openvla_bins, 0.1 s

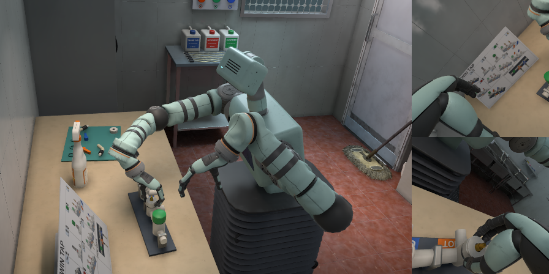R -180 212 1366, -8 86 51, 93 24 -26, 30, tips 13 18 104, 20 61 105, 5 60 105. L -12 133 1052, -7 86 51, 96 -8 28, 81, tips 13 10 103, 18 -89 104, 3 -90 105. Base. Camera 973, 8 -86 -50

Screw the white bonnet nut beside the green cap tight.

128 128 129 126 159 146 47 128 128 128 128 128 128 128 128 128 128 128 128 128 128 128 255 128 128 128 128 128 128 128 128 128 128 128 128
